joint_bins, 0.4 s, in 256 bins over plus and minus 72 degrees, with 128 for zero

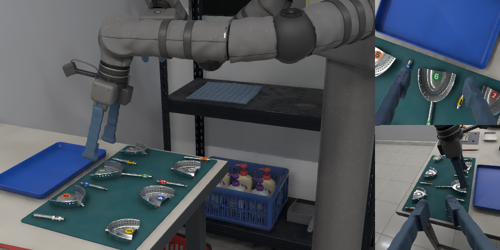R joints 27 36 -6 122 -131 96 131, 530 -154 1068, 43 75 -50, 87 -49 2, 26. L joints 80 3 -78 46 -132 89 -26, 726 -9 916, 21 -18 -96, -65 -76 -1, 83. Camera 958 945 1323, -40 -84 -36, -90 44 -3

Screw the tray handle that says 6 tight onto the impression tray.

128 128 128 128 128 128 128 53 134 129 127 129 130 133 127 171
